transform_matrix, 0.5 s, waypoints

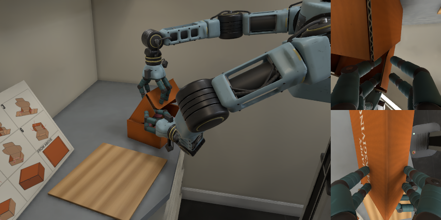R 566 -26 1035, -6 0 -100, -99 14 6, 60, tips 19 -37 131, 19 40 131, -19 39 131, -19 -37 131. L 553 44 985, 87 -49 -2, 49 87 -1, 15, tips 19 15 131, 19 -16 131, -19 -13 130, -19 14 131. Base. Camera 176 860 1463, 32 -83 -45, -93 -38 3
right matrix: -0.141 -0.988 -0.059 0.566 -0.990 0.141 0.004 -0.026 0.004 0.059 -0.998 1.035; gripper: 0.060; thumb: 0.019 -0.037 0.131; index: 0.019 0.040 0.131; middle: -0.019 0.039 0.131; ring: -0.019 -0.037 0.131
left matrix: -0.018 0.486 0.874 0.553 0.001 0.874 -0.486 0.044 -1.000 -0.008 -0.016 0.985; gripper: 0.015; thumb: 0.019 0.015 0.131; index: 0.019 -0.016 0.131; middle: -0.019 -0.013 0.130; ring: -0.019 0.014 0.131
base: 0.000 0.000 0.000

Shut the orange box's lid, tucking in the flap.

right matrix: -0.141 -0.988 -0.057 0.565 -0.990 0.141 0.006 -0.026 0.002 0.058 -0.998 1.034; gripper: 0.044; thumb: 0.019 -0.033 0.131; index: 0.019 0.033 0.131; middle: -0.019 0.032 0.131; ring: -0.019 -0.032 0.131
left matrix: -0.018 0.485 0.874 0.532 0.001 0.874 -0.486 0.049 -1.000 -0.008 -0.016 0.982; gripper: 0.025; thumb: 0.019 0.020 0.131; index: 0.019 -0.021 0.131; middle: -0.019 -0.028 0.131; ring: -0.019 0.021 0.131
